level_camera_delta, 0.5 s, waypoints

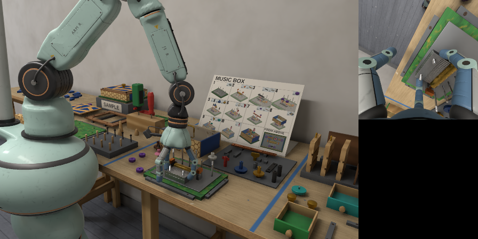R -18 420 772, -10 99 -14, 60 17 78, 96, tips 0 -58 147, 46 31 147, -46 30 147. Base. Camera 466, 0 30 95, 100 -1 0

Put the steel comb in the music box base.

R517435505500495499501t500500500i502498500m497499500 B500500500
